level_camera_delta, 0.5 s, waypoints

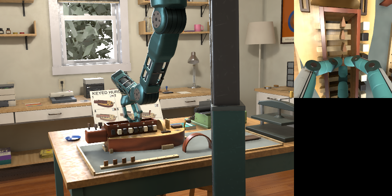R -67 364 1690, 27 96 -13, -17 -8 -98, 4, tips 0 -10 151, 10 6 151, -8 5 151. Base. Camera 503, 0 14 99, 100 3 0

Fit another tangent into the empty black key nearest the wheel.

R500504500500500500496t500511494i492490494m509492494 B500500500
